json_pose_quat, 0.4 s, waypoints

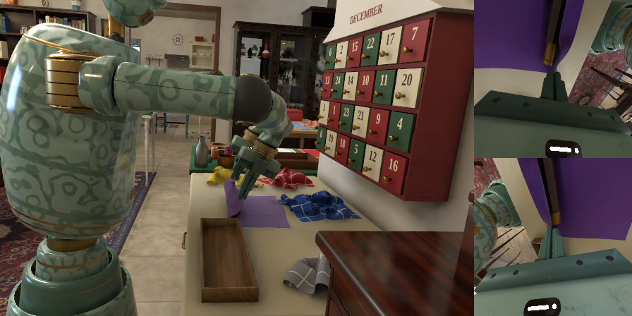R 473 -26 823, -38 0 -93, 93 1 -38, 2. L 470 154 825, -38 -1 -92, -92 1 38, 2. Base. Camera 342 -908 1118, 12 97 -21, 99 -11 6
{"right": {"position": [0.473, -0.026, 0.823], "rotation": [0.135, -0.690, -0.698, 0.137], "gripper": 0.002}, "left": {"position": [0.470, 0.154, 0.825], "rotation": [0.140, 0.692, -0.695, -0.134], "gripper": 0.002}, "base": [0.000, 0.000, 0.000]}

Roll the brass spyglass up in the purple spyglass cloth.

{"right": {"position": [0.493, -0.026, 0.806], "rotation": [0.193, -0.676, -0.684, 0.196], "gripper": 0.000}, "left": {"position": [0.492, 0.154, 0.808], "rotation": [0.195, 0.679, -0.681, -0.193], "gripper": 0.004}}
